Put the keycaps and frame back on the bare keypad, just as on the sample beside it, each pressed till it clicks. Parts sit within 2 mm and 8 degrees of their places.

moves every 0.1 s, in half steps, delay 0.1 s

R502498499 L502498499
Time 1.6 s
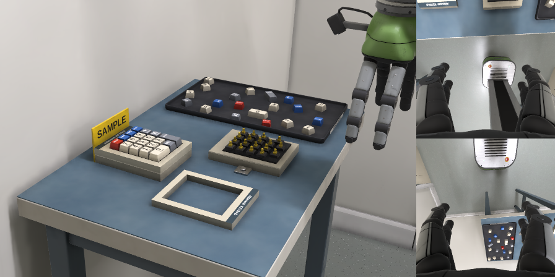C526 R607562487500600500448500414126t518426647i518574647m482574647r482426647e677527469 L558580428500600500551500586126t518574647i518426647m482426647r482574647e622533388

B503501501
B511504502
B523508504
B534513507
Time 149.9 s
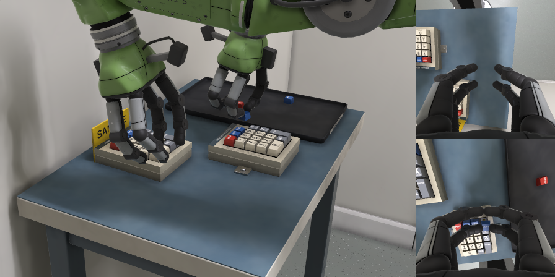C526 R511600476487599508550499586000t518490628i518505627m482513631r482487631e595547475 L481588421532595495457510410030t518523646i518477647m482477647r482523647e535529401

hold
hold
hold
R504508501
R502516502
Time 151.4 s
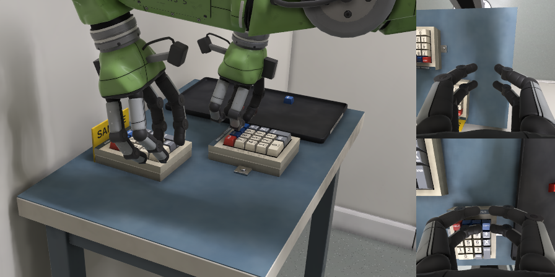C526 R510604475487599507546500589021t518481631i518518631m482518631r482482630e596548475 L481588421532595495457510410030t518523646i518477647m482477647r482523647e535529401

R504496501m500503500
R508486508
R515478519
R527474537
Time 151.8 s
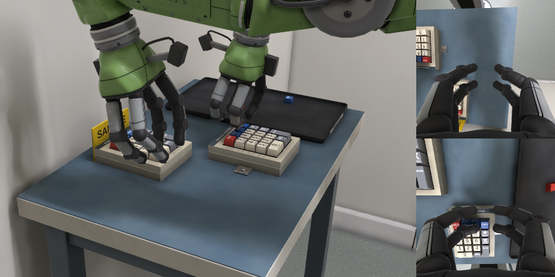C526 R512601477487599506546500589024t518480631i518520631m482520630r482480631e597548476 L481588421532595495457511410030t518523646i518477647m482477647r482523647e535529401

R539478555
R551482572
R558486585
R564488592
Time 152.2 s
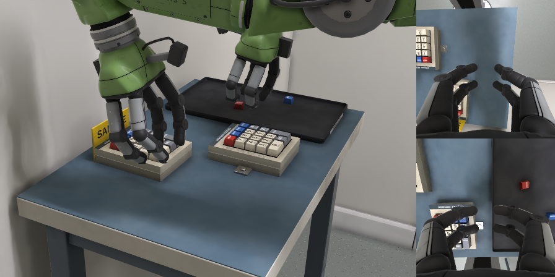C526 R521598490486599506546501589024t518480631i518520631m482520630r482480631e605548478 L481588421532595495457511410030t518523646i518477647m482477647r482523647e535529401

R564492592
R562496592
R561500589
R555502580
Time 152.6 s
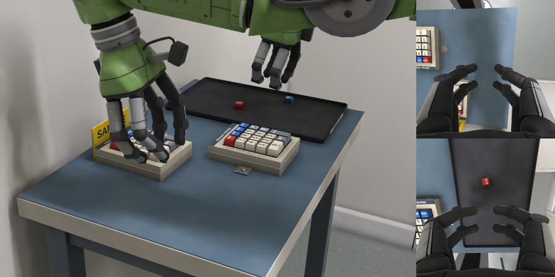C526 R533597509486599506545501589024t518480631i518520631m482520630r482480631e613548479 L481588422532595495457511410030t518523646i518477647m482477647r482523647e535529401

R547504569
R534506552
R525508535
R514506517
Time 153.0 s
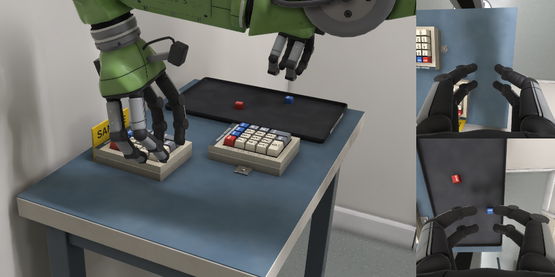C526 R541598521486599506546501589024t518480631i518520631m482520630r482480631e616548479 L481588422532595495457510410030t518523646i518477647m482477647r482523647e535529401

R507502505
hold
hold
hold
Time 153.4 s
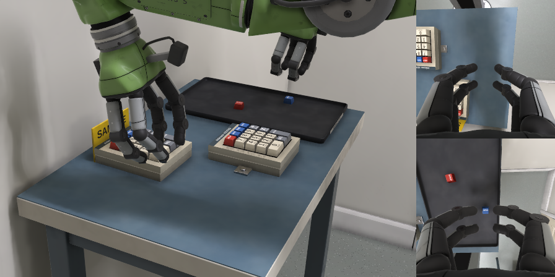C526 R541598521487599506546500589024t518480631i518520631m482520630r482480631e616548479 L481588422532595495457510410030t518523646i518477647m482477647r482523647e535529401

hold
L516498507500500502500t500495500i500505500m500505500r500495500
L533498517501500506500
L551500527500500508500t500495500i500505500m500505500r500495500
L566500536500498510500t500495500i500505500m500506500r500494500
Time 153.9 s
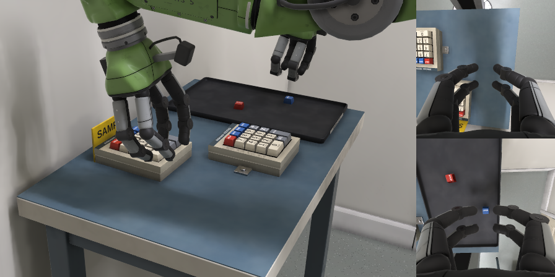C526 R541598521487599506546500589024t518480631i518520631m482520630r482480631e616548479 L486588425529596496456509411021t518518646i518482647m482481647r482518647e541532401

L583502547501500514500t500495500i500505500m500505500r500495500
L594504554504500516500t500495500i500505500m500506500r500495500
L601506557504500516500t500495500i500505500m500506500r500494500
L599508557504500516500t500495500i500505500m500506500r500494500
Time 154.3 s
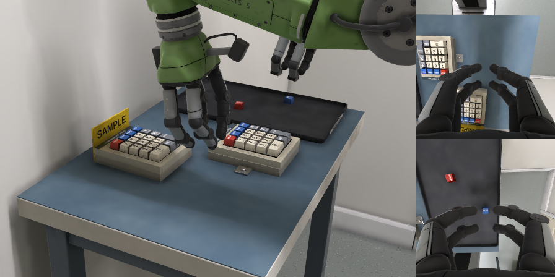C526 R542598521487599506546500589024t518480631i518520631m482520630r482480631e616548479 L502589434519598497456506410011t518513646i518486647m482486647r482513647e559539399

L599512557502500516500t500495500i500505500m500506500r500494500
L597516556501500514500t500495500i500505500m500506500r500494500
L587520548503502512500t500495500i500505500m500505500r500495500
L572522539502502510500t500499500i500502499m500503499r500498499
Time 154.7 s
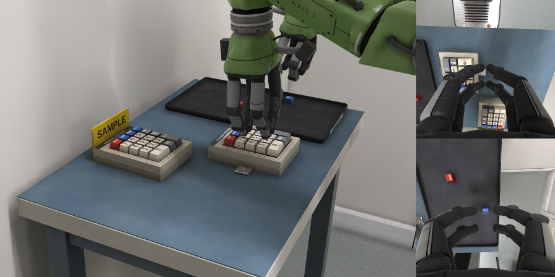C526 R541598521487599506546500589024t518480631i518520631m482520630r482480631e616548479 L521592446507600497455501411000t518507647i518492647m482493647r482507647e571546394

L549524528502500508500t500489495i500518492m500518491r500482491
L531524518503500503500t500475484i500537475m500537474r500463474
L514516507502500502500t500470479i500542468m500543466r500457466
Lt500476485i500533477m500534476r500466476
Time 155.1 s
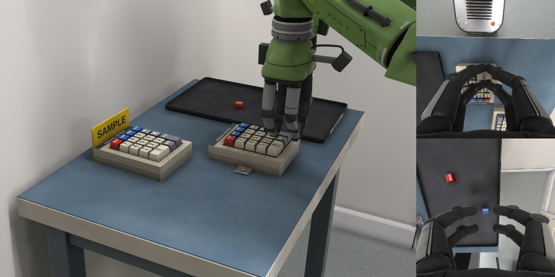C526 R541598521487599506546500589024t518480631i518520631m482520630r482480631e616548479 L530597451503600498454500411000t518505646i518495646m482495646r482505646e574549391

Lt500484490i500524485m500526484r500475484
Lt500491495i500515492m500516491r500484491
L502500500t500498498i500504497m500506496r500494496
Lt500500499i500501499m500502498r500497498
